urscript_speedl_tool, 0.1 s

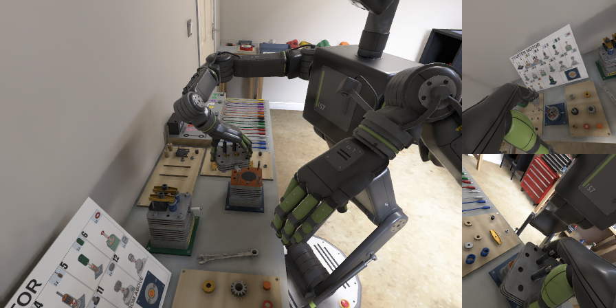R 6 478 702, 8 100 4, 95 -9 31, 96, tips 15 -9 124, 20 106 124, 4 103 126, -13 104 122, -28 97 106. L 133 312 291, 0 100 0, 94 0 34, 96, tips 15 12 123, 21 -106 124, 4 -106 125, -13 -107 122, -28 -104 102. Base. Camera 652, 1 56 83, 100 -2 0

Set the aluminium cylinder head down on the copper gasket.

speedl(in_tool([-0.031, 0.045, -0.003, 0.01, 0.10, -0.67]), a=5) # right
rq_move(34) # right
set_thumb([0.000, 0.000, 0.000]) # right
set_index([0.000, 0.000, 0.000]) # right
set_middle([0.000, 0.000, 0.000]) # right
set_ring([0.000, 0.000, 0.000]) # right
set_little([0.000, 0.000, 0.000]) # right
speedl(in_tool([0.000, 0.000, 0.000, 0.00, 0.00, 0.00]), a=5) # left
rq_move(0) # left
set_thumb([0.000, 0.000, 0.000]) # left
set_index([0.000, 0.000, 0.000]) # left
set_middle([0.000, 0.000, 0.000]) # left
set_ring([0.000, 0.000, 0.000]) # left
set_little([0.000, 0.000, 0.000]) # left
set_base([0.000, 0.000, 0.00])
